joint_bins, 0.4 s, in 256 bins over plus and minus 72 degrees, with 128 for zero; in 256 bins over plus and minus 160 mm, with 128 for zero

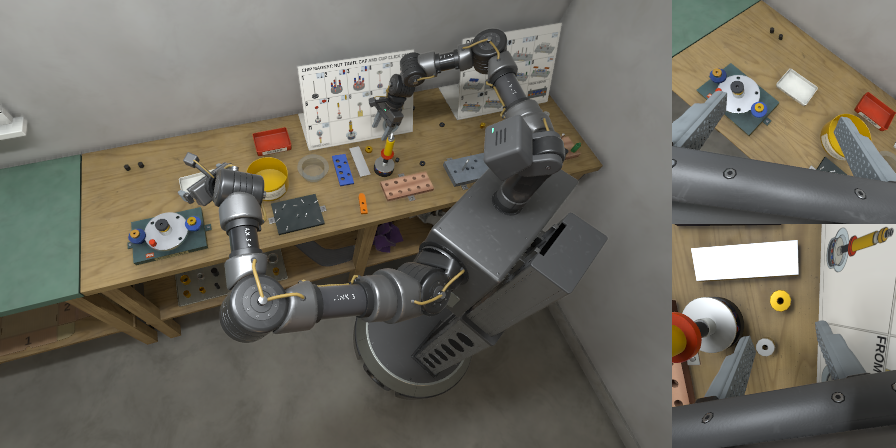R joints 100 38 -121 89 -51 13 -107, 589 -280 101, 9 25 -96, 94 -34 0, 61. L joints 134 56 -120 104 -56 -11 -45, 651 418 409, 76 0 -65, 0 -100 0, 108. Torso joints 746. Base. Camera 36 618 1244, 30 -37 -88, -72 -69 4

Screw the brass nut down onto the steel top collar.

121 102 122 109 117 128 135 152 128 128 128 128 128 128 128 250 129 128 128 128
